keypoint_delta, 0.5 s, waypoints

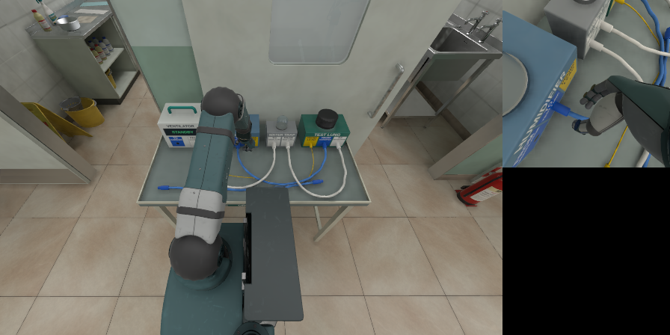R -56 794 714, -56 76 33, 80 60 -3, 35, tips 16 22 124, 24 71 125, 7 72 126. Base. Head -90 54. Camera 885, 0 81 58, 100 0 0

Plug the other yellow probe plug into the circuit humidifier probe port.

R499489484504504500497498499t500500500i500500500m500501500 B500500500 E501500
